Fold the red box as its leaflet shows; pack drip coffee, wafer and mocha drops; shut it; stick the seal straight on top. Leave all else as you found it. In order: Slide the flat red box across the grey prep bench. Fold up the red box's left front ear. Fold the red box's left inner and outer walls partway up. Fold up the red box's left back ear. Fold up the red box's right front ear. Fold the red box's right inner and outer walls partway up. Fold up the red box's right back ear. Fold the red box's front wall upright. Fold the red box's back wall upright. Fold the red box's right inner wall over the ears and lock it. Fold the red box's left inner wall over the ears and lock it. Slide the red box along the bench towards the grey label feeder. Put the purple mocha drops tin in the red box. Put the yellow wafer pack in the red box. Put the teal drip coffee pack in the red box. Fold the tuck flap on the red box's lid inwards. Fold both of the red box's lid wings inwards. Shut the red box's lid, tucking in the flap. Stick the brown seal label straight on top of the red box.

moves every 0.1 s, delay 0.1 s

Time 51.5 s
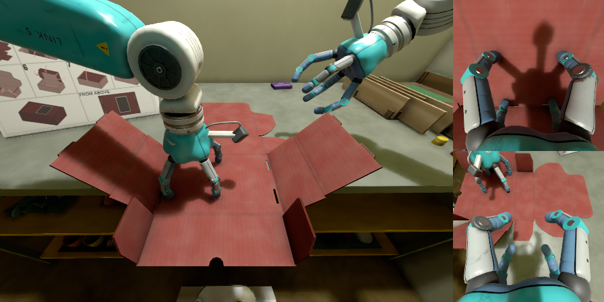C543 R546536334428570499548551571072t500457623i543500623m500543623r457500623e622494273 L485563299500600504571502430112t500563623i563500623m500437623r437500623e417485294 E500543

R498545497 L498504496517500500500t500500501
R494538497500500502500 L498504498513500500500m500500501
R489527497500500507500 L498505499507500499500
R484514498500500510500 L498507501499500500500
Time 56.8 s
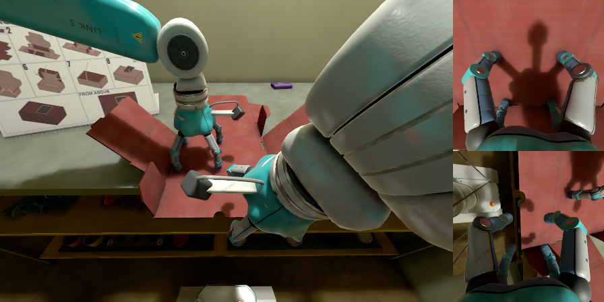C543 R512555280486593534569484571069t500459623i541500623m500541623r459500623e585496292 L485563317501600501572500430112t500563623i562500623m500437623r438500623e420484295 E500543

hold
Li501500500
hold
R500502500501500500500 Lr502500501
R499516502506501498500
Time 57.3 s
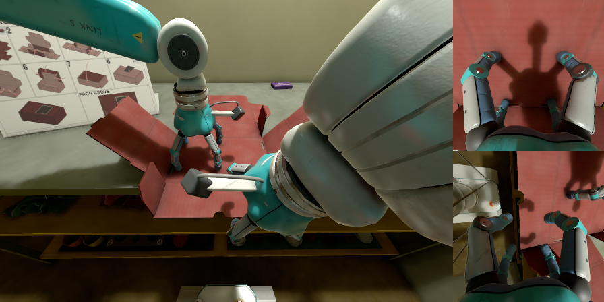C543 R512555281486593535569484570069t500459623i541500623m500541623r459500623e585496292 L485563317500600500572500430112t500563623i562500623m500437623r438500623e420484295 E500543

R499528505512502496500 Li502500500
R499523511510502497500
R499509517505501499500t500499500i501500500m500501500r499500500
R500495515
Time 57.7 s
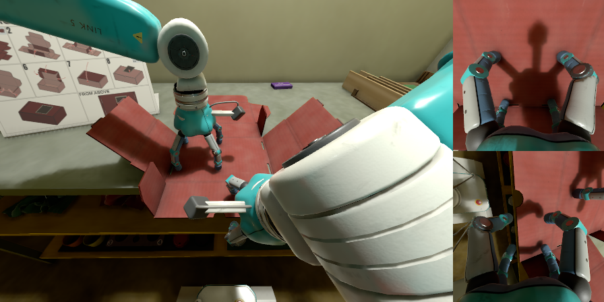C543 R512564285491588546570473566069t500459623i541500623m500541623r459500623e581501290 L485563317500600500572500430112t500563623i562500623m500437623r438500623e420484296 E500543

R500487509499499501500
R500482507498499502500i501500500
R500481507497500502500t500501500i498500500m500497500r503500500 Lr501500501
R500482509495500503500t500508499i490500498m500490498r511500498
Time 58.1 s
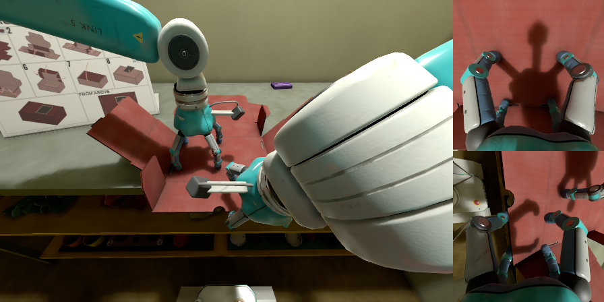C543 R512558288489589544569475568074t500454623i541500623m500542623r458500623e583496292 L485563317500600500572500431112t500563623i563500623m500437623r438500623e420484296 E500543

R499484510493499504500t500518497i477500494m500477494r524500494 Lr500500501
R499486511492499505500t500527493i467500488m500468488r533500488
R500489512491499505500t500524493m500474490r526500490
R500491512489499505500t500523492i478500491m500478491r524500490 Li499500501r499500501
